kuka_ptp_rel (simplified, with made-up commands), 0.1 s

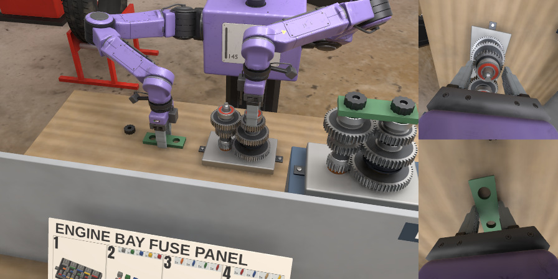R joints 107 59 73 115 -52 -101 -3, 458 -228 813, 0 0 -100, -100 2 0, 43. L joints 133 19 64 90 -19 -100 -2, 479 43 962, 0 0 -100, 100 -3 0, 66. Torso joints 597. Base. Camera 1388 94 1662, -74 -14 -66, -18 98 -1

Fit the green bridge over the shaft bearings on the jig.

R: PTP_REL {A1 1.43, A2 0.01, A3 0.22, A4 -0.03, A5 1.87, A6 -1.40, A7 0.51}
R: GRIP(33.2)
L: PTP_REL {A1 1.09, A2 -0.30, A3 0.25, A4 -1.19, A5 1.93, A6 -1.82, A7 0.17}
